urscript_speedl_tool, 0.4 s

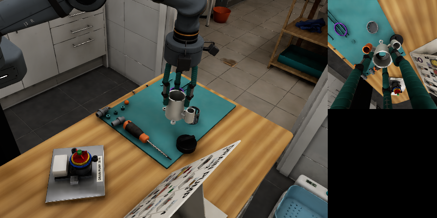R 81 516 649, 0 100 0, 85 0 -53, 56. Base. Camera 672, 5 65 75, 100 -8 0

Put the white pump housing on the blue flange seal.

speedl(in_tool([-0.098, -0.046, -0.022, 0.00, -0.01, 0.08]), a=5)
rq_move(152)
set_base([0.000, 0.000, 0.000])
